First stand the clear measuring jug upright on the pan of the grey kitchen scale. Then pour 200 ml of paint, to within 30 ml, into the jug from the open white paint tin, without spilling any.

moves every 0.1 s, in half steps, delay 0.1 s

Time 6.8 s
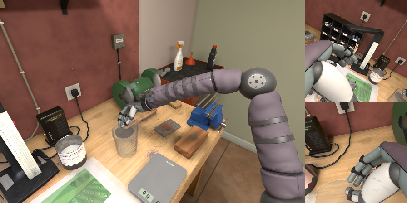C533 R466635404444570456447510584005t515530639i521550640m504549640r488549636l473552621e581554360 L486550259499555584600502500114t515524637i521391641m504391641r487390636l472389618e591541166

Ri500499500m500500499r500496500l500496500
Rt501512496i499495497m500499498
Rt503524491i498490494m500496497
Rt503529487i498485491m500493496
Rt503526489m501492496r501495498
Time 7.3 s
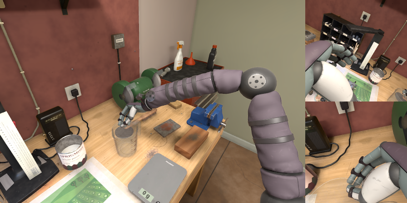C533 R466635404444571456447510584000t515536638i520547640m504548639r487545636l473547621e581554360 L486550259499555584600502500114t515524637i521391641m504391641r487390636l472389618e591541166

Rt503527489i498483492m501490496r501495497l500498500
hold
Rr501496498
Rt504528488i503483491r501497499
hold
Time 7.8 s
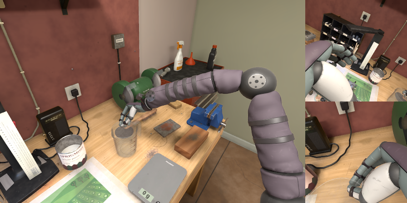C533 R466635404444571457447510584000t514535638i515547640m504547640r488543635l473545621e581554360 L486550259499555584600502500114t515524637i521391641m504391641r487390636l472389618e591540166

hold
R502482498i496486493r500498499
R504464497
R509438493
R520424483
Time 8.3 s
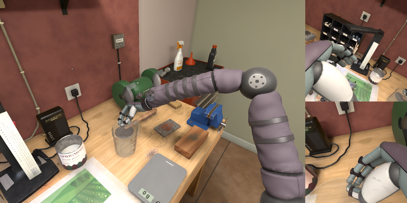C533 R467631403444571456447510584000t515535639i520547640m504547640r487543636l473545621e581552358 L486550259499555584600502500114t515524637i521391641m504391641r487390636l472389618e591541166

R544428461i499484492m500490494r501497498
R573448438
R593472421
R602488411
R601498407498498498500
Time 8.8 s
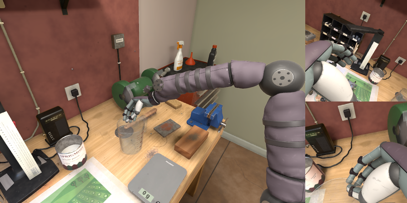C533 R481621392444571457448510585000t515535639i523546640m503546640r488543635l473545621e590541342 L486550259499555584600502500114t515524637i521391641m504391641r487390636l472389618e591540166

R603498407
R603498407e499458363
R604496411
R593506421
R577520433
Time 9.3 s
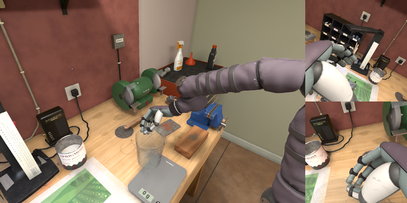C533 R501621373444571457448510585000t515535639i523546640m503546640r488543635l473545621e591532314 L486550258499555584600502500114t515524637i521391641m504391641r487390636l472389618e591541166

R552530456
R531534475
R513524490
R506514497
hold
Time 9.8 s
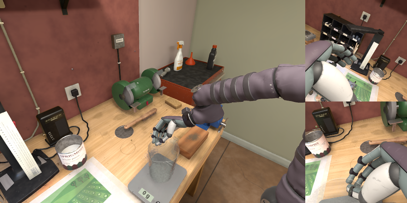C533 R508627367444570456447511584000t515535639i523546640m503546640r488543635l473545621e593532311 L486550258499555584600502500114t515524637i521391641m504391641r487390636l472389618e591541166

hold
hold
hold
Rm502490494r500498499
hold
R500498500
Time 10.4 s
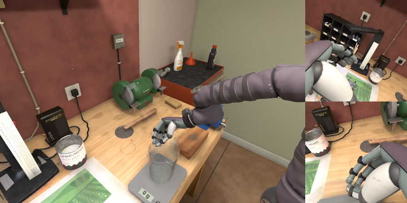C533 R508627367444571456447511584000t516535639i523546640m504546640r487544635l473545621e593532312 L486550258499555584600502500114t515524637i521391641m504391641r487390636l472389618e591541166

hold
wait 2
R502506500
R502512500
R502516500
R502516500
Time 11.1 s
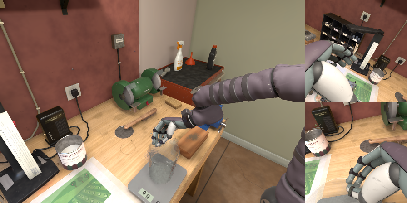C533 R508629368444571456447511584000t516535639i523546640m504546640r487544636l473545621e593532314 L486550258499555584600502500114t515524637i521391641m504391641r487390636l472389618e591541166

hold
hold
hold
hold
Rt501515495i497492496m501494497r500499500
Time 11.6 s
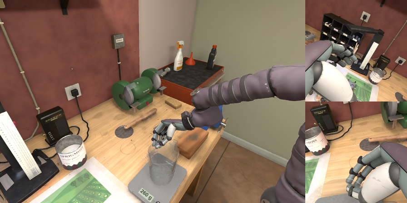C533 R508630368444570456447511584000t516535639i523546640m504546640r487543635l473545621e593532315 L486550258499555584600502500114t515524637i521391641m504391641r487390636l472389618e591541166

Rt500499500i500499500m500499500r500501500
Rt500498500i501502500m500502500r500502500l500502500
R500500500t500496500i501504500m499505500r500505500l500505500
Rt499491500i501513500m500509500r500510499l500518501
Rt499488500i499514500m500512501r500516500l500515500
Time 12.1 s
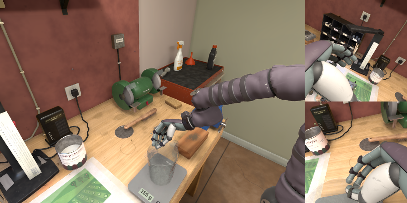C533 R508630368444571456447511584003t516531639i523549640m504549640r487547635l473548621e593532315 L486550258499555584600502500114t515524637i521391641m504391641r487390636l472389618e591541166

Rt499493500i498509500r500513501
Rt500499500l500504499
Rm500502500
hold
hold
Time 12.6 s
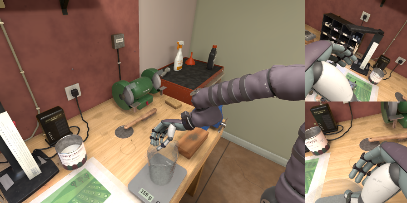C533 R508631368444570456447511584022t515523639i521561640m504560640r487561636l473563621e593532315 L486550258499555584600502500114t515524637i521391641m504391641r487390636l472389618e591541166

hold
R504486501t500487500i500512500m500513500r500511500l500511500
R509472503t500476500i500524500m500519500r500522500l500522501
R513452508t500466500i500534500m500533500r500530500l500530501e495494454
R514438510500500502500t500468500i499533500m500536500r500536500l499536497e492496449
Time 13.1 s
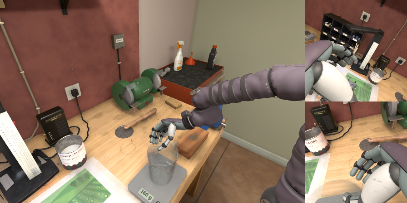C533 R509628368444570456447511584054t515507640i521577641m504575641r487577636l473579622e593532312 L486550258499555584600502500114t515524637i521391641m504391641r487390636l472389618e591541166

R508426515t500476498i499523500l499526496e492496451
R495424517501498504500i500514500m500516500r500516499e495498470
R459442523497494509500t500494498m500506500r500506499e497500521
R419470527496488513500e498508577
R387496530495484517500i500501500l501499501e497518624
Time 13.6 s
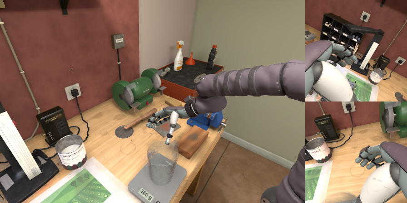C533 R504614372443568454444509583114t515476637i521609641m504610641r487609636l471611618e592531310 L486550258499555584600502500114t515524637i521391641m504391641r487390636l472389618e591540166

R371510528495484519500
R367516529495484521500l500501500
R367520527493486521500
R367522527495486521500
R367526527495486521500
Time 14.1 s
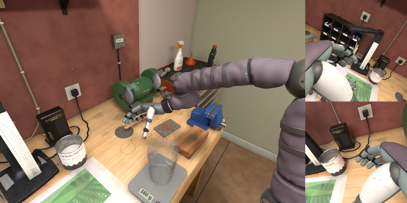C533 R480616377441559445435505575114t515476637i521609641m504610641r487610636l472610619e590541342 L486550258499555584600502500114t515524637i521391641m504391641r487390636l472389618e591541166

R367528527495486521500
R367530527495486519500
R366532525495486519500
R368536525495486519500
R374538524495486519500
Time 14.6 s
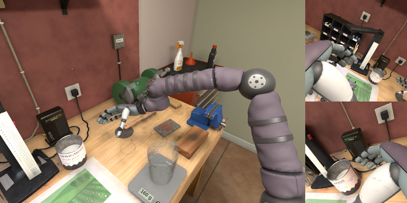C533 R451622383441548435426499567114t515476637i521609641m504610641r487610636l472610619e576562367 L486550259499555584600502500114t515524637i521391641m504391641r487390636l472389618e591541166

R382538522495488519500
R398532518497490517500
R415528515498492512500
R439520510500494510500
R458512504499496506500
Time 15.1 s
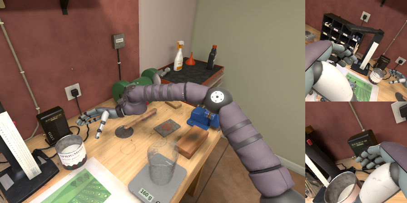C533 R428629387442539428420492560114t515476637i521609641m504610641r487610636l472610619e558583374 L486550259499555584600502500114t515524637i521391641m504391641r487390636l472389618e591541166

R478506501
R490500500
hold
hold
hold
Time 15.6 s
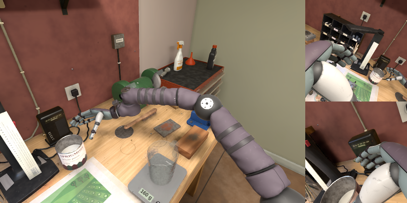C533 R425630388442538428420491559114t515476637i521609641m504610641r487610636l472610619e555586374 L486550259499555584600502500114t515524637i521391641m504391641r487390636l472389618e591541166

hold
hold
R504496497
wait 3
R502496498
Rt500497499i500504498m500501499r500501500
Rt500489495i500512493m500508495r500505498l500503498
Rt500482488i500517488m500510492r501509494l499507495
Rt500480485i500518486m500520485r500520487l498517488
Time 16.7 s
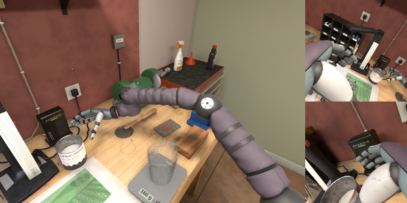C533 R425630388442538428420491559114t515470635i521617637m504614638r487613635l472610619e555586374 L486550259499555584600502500114t515524637i521391641m504391641r487390636l472389618e591541166

Ri500513489r501515489l497521484
Rm500512491r500509493l498516487
Rt500498497i500503498r500507494
Rl500504496
R501498496t500503502i500495505m500494505r500494505l501494505
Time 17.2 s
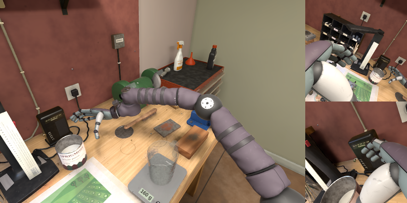C533 R425630388442538428420491559114t515452621i521633624m504633624r488632621l470630604e555586374 L486550259499555584600502500114t515524637i521391641m504391641r487390636l472389618e591541166

R496506490t500512510i500488510m500489510r500488510
R491518483i500488509m500489509r500488510l501489509
R484534474t500509508i500494504m500495504r500495504l501496503
R479546467i500495503m500495503r500497502l501496503
R476554461t500502501r500498501
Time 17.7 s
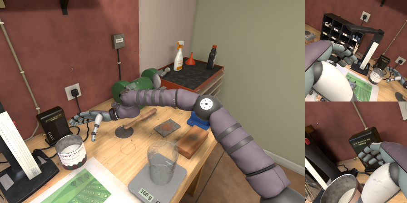C533 R423634385442538428420491559114t515465631i521622633m504622633r488621630l471621611e553589374 L486550259499555584600502500114t515524637i521391641m504391641r487390636l472389618e591541166

R473556458t500498498m500497501l500499501
R473552456t500507502i500492503m500495501
R475546455t500501501i500500501m500500501
R477536459t500505502i500498500m500499500
R482530462t500510505i500495501m500497501
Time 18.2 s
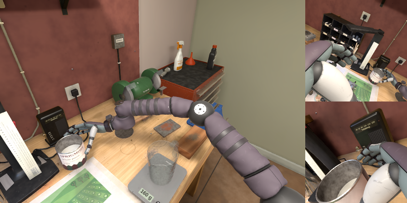C533 R417646376442538428420491559114t515468633i521616636m504618635r488619631l471620612e549595374 L486550259499555584600502500114t515524637i521391641m504391641r487390636l472389618e591541166

R485522468t500498499i500502499m500501500
R490516473
R493508483
hold
hold
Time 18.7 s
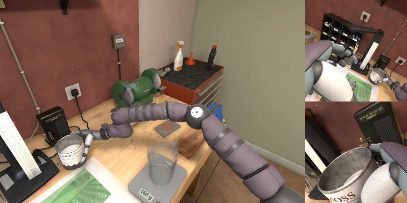C533 R414650371442538428420491559114t515467632i521618635m504618636r488619631l471620612e547598374 L486550259499555584600502500114t515524637i521391641m504391641r487390636l472389618e591541166

R502498498
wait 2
Rt500510505i500489505m500488505r500488505l501489507
Rt500511506
Rt500509505i500489504m500488504r500488504l501489506
Rt500506503i500491502m500490501r500491501l501491503
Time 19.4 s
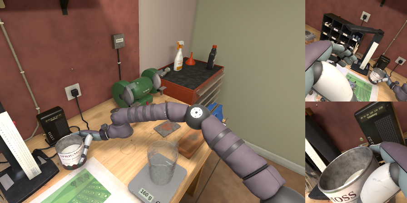C533 R414650371442538428420491559114t515475637i521609640m504608640r488609635l472610619e547598374 L486550259499555584600502500114t515524637i521391641m504391641r487390636l472389618e591541166

Rt500501500i500498500m500495500r500494500l501492502
Rt500505502i500496501m500499500r500495500l500497501
Rt500519505i499490501m500496500
Rt501532507i499482502m500492501r500496501
Rt501535506i499481501m500490500r500495501
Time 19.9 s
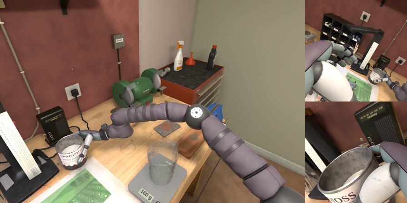C533 R414650371442538428420491559106t515483640i521604640m504604641r488603636l472603621e547598374 L486550259499555584600502500114t515524637i521391641m504391641r487390636l472389618e591541166

Rt500536506i499475501m500484500r500494501l500497500
Rt500534505l500495500
Ri500475500
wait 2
R502490498
R502482498
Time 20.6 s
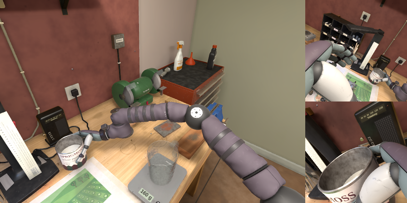C533 R414650371442538428420491559104t515484640i521603640m503603641r487602636l472599621e547598374 L486550259499555584600502500114t515524637i521391641m504391641r487390636l472389618e591541166

R502472498t499532505r501493500l500498501
R502464498
R504464497500500502500
R504468497
hold
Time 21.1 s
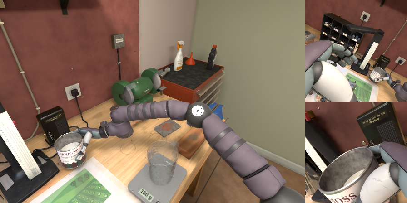C533 R414644371442537428420491559105t514483640i521602640m503603641r488602636l472599621e548594373 L486550259499555584600502500114t515524637i521391641m504391641r487390636l472389618e591541166

R502484500
hold
Rt502533506m501485499l500499500
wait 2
R502484498
R502472498
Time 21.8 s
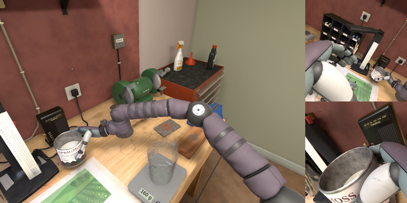C533 R414643371442537428420490559107t514481639i521603640m504603641r488602636l472599621e548594373 L486550259499555584600502500114t515524637i521391641m504391641r487390636l472389618e591541166

R504456497
R508446499502498500500
R519436503504496499500
R531430505504492499500
R552434512506486499500t502534506i500477501m500486499r500494501
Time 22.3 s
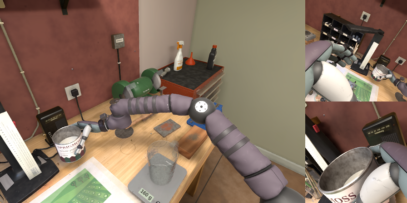C533 R417632372444538427419490557107t514481639i521603640m504603641r488602636l472599621e550586371 L486550259499555584600502500114t515524637i521391641m504391641r487390636l472389618e591541166

R573442517508480497500
R591450524512474496500
R601456527512470496500
R607458526514468498500
R607462526512468498500e548480511
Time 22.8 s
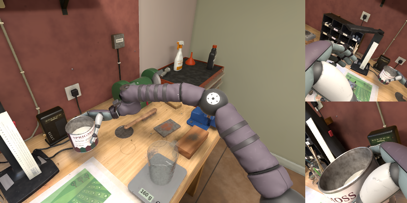C533 R434624376457544421410488542106t515482640i521603640m503603641r487602636l472599621e560578372 L486550259499555584600502500114t515524637i521391641m504391641r487390636l472389618e591541166

R607460526514468498500e546480509
R607462526512468496500
R609460526514468496500
R609462524512468496500
R609462524514470498500
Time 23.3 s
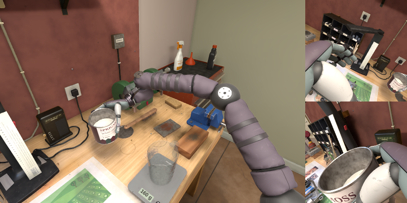C533 R460616382479553418402488518106t515482640i521603640m503604641r487602636l472599621e569573373 L486550259499555584600502500114t515524637i521391641m504391641r487390636l472389618e591540166

R606462520514470498500t501531505m501485499l500498501
R605464514518474497500
R602468506520476497500
R600474495524482498500
R595478487528486500500
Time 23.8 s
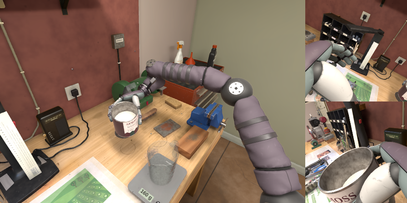C533 R480612385492563423401488501104t515483640i521603640m504603641r487602636l472598622e577566371 L486550259499555584600502500114t515524637i521391641m504391641r487390636l472389618e591540166

R590482480530490499500
R581484477530494499500
R575488474529496502500
R569490473527496502500t499529505i500476500l500499500
R564490472527498502500
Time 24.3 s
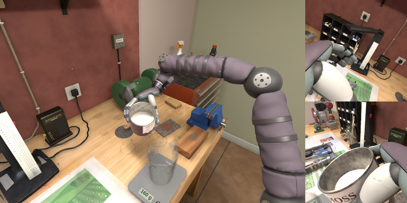C533 R498610381495579438401488493104t515483640i521602640m504603641r487602636l472598622e587551358 L486550259499555584600502500114t515524637i521391641m504391641r487390636l472389618e591540166

R562492472527498502500
R560492470527500502500
R559492473527500502500
R551492476522500501500
R543492479520500501500
